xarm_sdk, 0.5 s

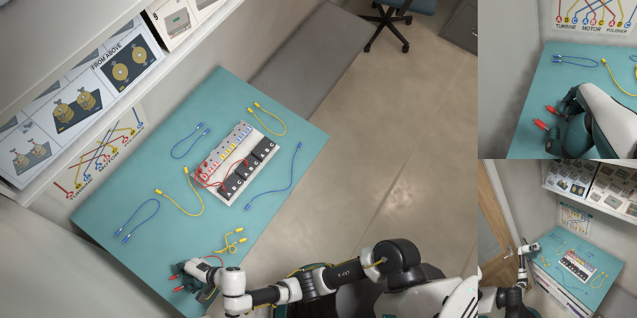R 640 -264 45, 47 24 -85, 46 -89 0, 14, tips 17 27 107, 17 67 108, 7 43 74, -10 40 66, -21 39 60. Base. Camera 543 -148 1272, -13 -39 -91, -98 21 5
arm.set_servo_cartesian([640.5, -264.0, 44.7, 179.9, -32.0, 27.2])
arm.set_gripper_position(122)
arm.move_thumb(17.0, 26.5, 106.6)
arm.move_index(17.3, 67.4, 107.8)
arm.move_middle(6.6, 43.1, 74.5)
arm.move_ring(-10.0, 40.3, 66.2)
arm.move_little(-21.5, 39.4, 59.7)
base.move(0.0, 0.0, 0.0)

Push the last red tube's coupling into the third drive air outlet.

arm.set_servo_cartesian([653.4, -259.0, 26.7, 179.9, -32.0, 14.2])
arm.set_gripper_position(89)
arm.move_thumb(17.0, 29.5, 106.1)
arm.move_index(17.3, 64.9, 107.3)
arm.move_middle(6.6, 43.1, 74.2)
arm.move_ring(-10.0, 40.3, 66.3)
arm.move_little(-21.3, 39.5, 59.3)
